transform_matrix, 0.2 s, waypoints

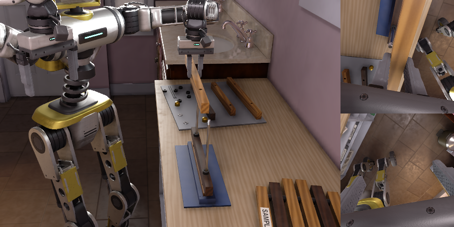R 336 -322 437, 0 0 -100, 0 -100 0, 110. L 380 187 317, -1 1 -100, -74 -68 0, 22. Base. Camera 1054 -799 778, -55 70 -46, 78 62 1
right matrix: 1.000 0.000 0.000 0.336 0.000 -1.000 0.001 -0.322 0.000 -0.001 -1.000 0.437; gripper: 0.110
left matrix: 0.676 -0.737 -0.009 0.380 -0.737 -0.676 0.007 0.187 -0.011 0.002 -1.000 0.317; gripper: 0.022
base: 0.000 0.000 0.000

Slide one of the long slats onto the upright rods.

left matrix: 0.676 -0.737 -0.004 0.413 -0.737 -0.676 0.005 0.160 -0.007 0.000 -1.000 0.313; gripper: 0.016
